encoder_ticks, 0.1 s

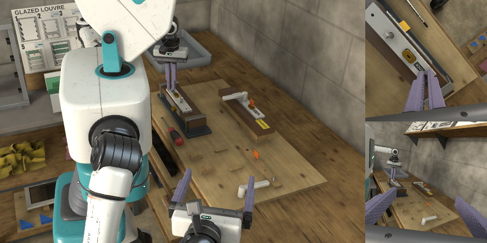R joints -23 34 66 125 -41 93 -48, 266 -304 312, 42 90 -7, 91 -42 5, 128. L joints 102 103 -100 115 88 -93 81, 300 505 102, 1 0 -100, -93 36 0, 8. Torso joints 356. Base. Camera 48 -974 933, 16 81 -56, 98 -20 0
1791,2434,2804,3471,1579,3106,1497,128,3210,3221,912,3356,3050,995,2971,8,356,0,0,2048

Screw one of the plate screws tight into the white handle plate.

1791,2433,2804,3470,1579,3106,1496,128,3187,3215,930,3350,3058,997,2663,0,356,0,0,2048
